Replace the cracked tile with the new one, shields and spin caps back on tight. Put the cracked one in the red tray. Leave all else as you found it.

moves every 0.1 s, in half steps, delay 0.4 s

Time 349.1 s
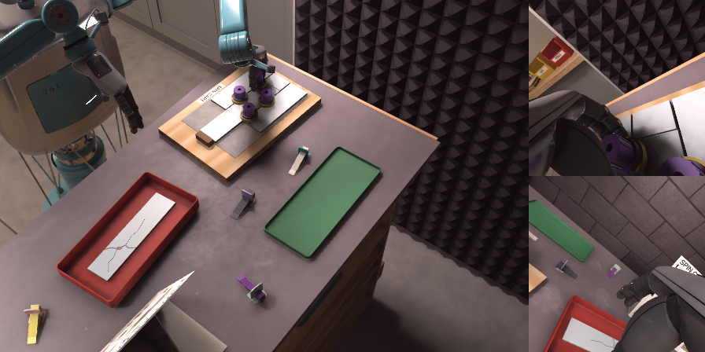C552 R414719467500600500569500428096t515488623i521606624m504606625e337691447 L483770543500600502475502403040t515484624i524429625m507429625e462704585

hold
L500500500t501493499i499504499m500504499
Lt500501500i500501500m500501500
L500496500i500499500m500499500
L500492500t500501500i500498500m500498500
L501484498t500501500i500497500m500497500
L501476496498500501500t500502500i500497500m500497500
L501474496t500504500i500492500m500493500
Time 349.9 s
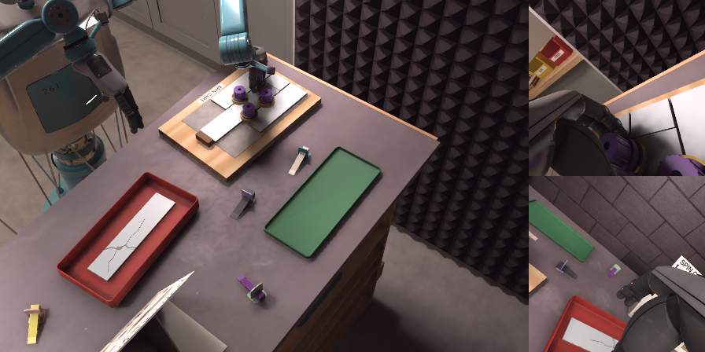C552 R414719467500600500569500428096t515488623i521606624m504606625e337691447 L483770543500600501475501403041t515485624i524429625m507429625e462704585

L499476498498502501500t500502500
L499486498t500499500
L500494500i500499500
hold
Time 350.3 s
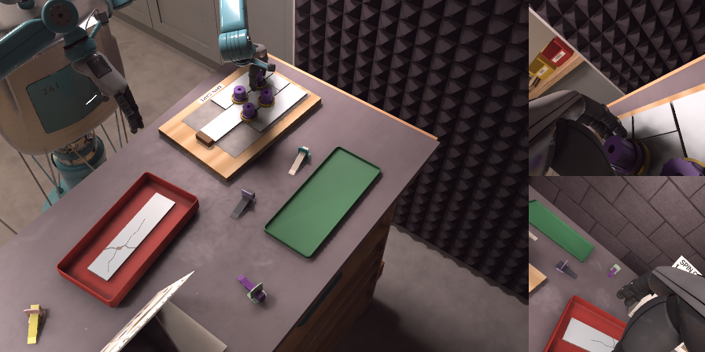C552 R414719467500600500569500428096t515488623i521606624m504606625e337691447 L483767543500600501475501403046t515487624i524426626m507426625e462703585

hold
Lt500497500i499503500m500503500
Lt500491500i500509500m500509500
Lt500488500i500512500m500512500
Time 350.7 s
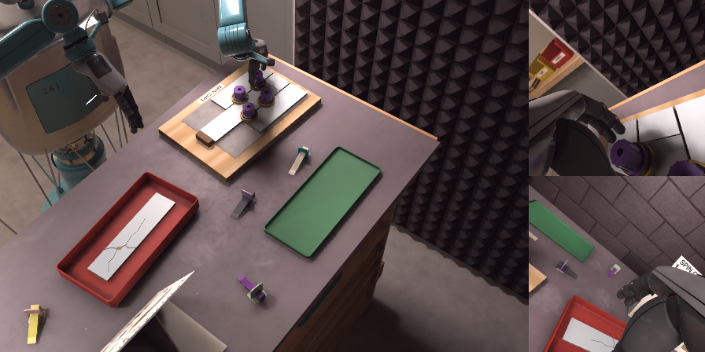C552 R414719467500600500569500428096t515488623i521606624m504606625e337691447 L483764543500600500475500403053t515487624i524420625m507420625e461702586

Lt500489500i500512500m500512500
Lt500490500i500506500m500505500
Lt500497500i500505500m500505500
Lt500501500i500501500m500501500
Lt501489497i499507498m499506498
